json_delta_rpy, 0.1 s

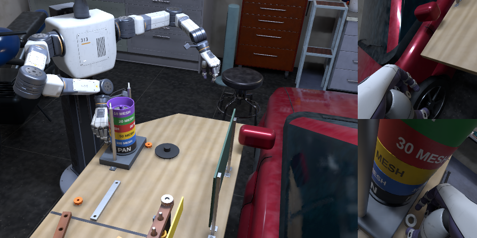R 454 -154 33, 11 9 -99, 66 -75 0, 22, tips 15 21 124, 15 73 125, 6 43 74, -10 40 66, -21 40 59. L 476 445 146, 0 0 -100, -100 -4 0, 22, tips 15 -21 125, 15 -73 126, 6 -44 74, -10 -40 66, -21 -39 60. Base. Camera 1562 -799 917, -61 59 -53, 68 73 3

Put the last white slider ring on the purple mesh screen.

{"right": {"position": {"x": 0.3, "y": -0.1, "z": -6.9}}, "left": {"grip": 0.22}}
